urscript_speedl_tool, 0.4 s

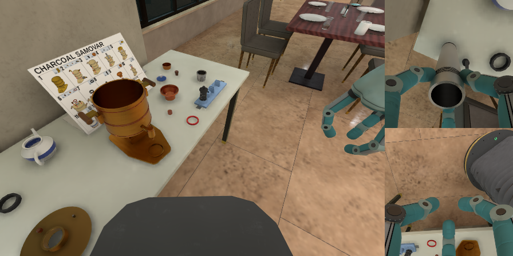R 303 262 215, 0 100 0, -92 0 -40, 31, tips 0 -23 147, 20 11 147, -21 12 147. L -732 392 247, 0 100 0, 92 0 40, 37, tips 0 24 146, 25 -14 146, -23 -14 146. Base. Camera 570, 0 74 67, 100 0 0

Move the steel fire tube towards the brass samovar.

speedl(in_tool([0.000, 0.000, 0.000, 0.00, 0.00, 0.00]), a=5) # right
rq_move(199) # right
set_thumb([0.000, 0.000, 0.000]) # right
set_index([0.000, 0.000, 0.000]) # right
set_middle([0.000, 0.000, 0.000]) # right
speedl(in_tool([0.000, 0.001, -0.024, 0.00, 0.00, 0.00]), a=5) # left
rq_move(215) # left
set_thumb([0.000, 0.000, 0.000]) # left
set_index([0.000, 0.000, 0.000]) # left
set_middle([0.000, 0.000, 0.000]) # left
set_base([0.000, 0.000, 0.000])
